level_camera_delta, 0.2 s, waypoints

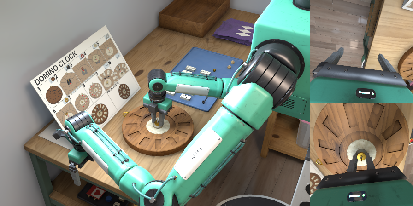R -9 1103 1212, 0 100 0, 85 0 -52, 26. L -247 1034 894, 0 100 0, 49 0 87, 110. Base. Camera 1155, -1 64 77, 100 2 0

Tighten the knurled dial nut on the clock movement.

R499501500500500500491 L500500500500500500500 B500500500
